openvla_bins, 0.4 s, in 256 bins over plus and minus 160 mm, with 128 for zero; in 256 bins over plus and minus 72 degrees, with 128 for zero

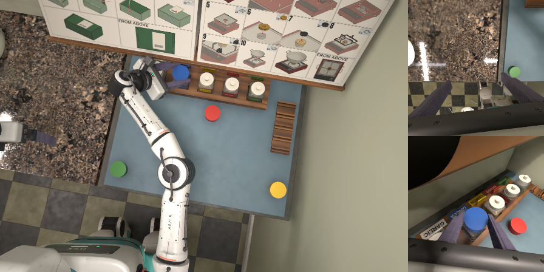R -80 -217 1070, 61 -27 74, 51 85 -12, 57. L -507 12 884, -1 15 99, 100 2 0, 128. Base. Camera 1158, 1 -15 -99

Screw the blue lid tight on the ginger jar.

127 128 128 128 128 127 137 128 128 128 128 128 128 255 128 128 128
